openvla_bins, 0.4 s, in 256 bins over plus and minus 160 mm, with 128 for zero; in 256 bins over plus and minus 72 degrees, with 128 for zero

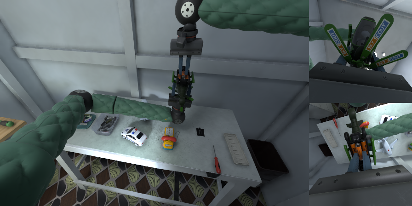R 121 -132 520, 6 77 63, -98 -6 17, 13. L 125 -87 561, -1 -77 -64, -99 -9 12, 57. Base. Head 9 39. Camera 689, 0 -77 -64

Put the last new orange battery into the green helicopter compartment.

128 128 127 128 127 127 66 128 128 128 128 128 128 109 128 128 128 128 128
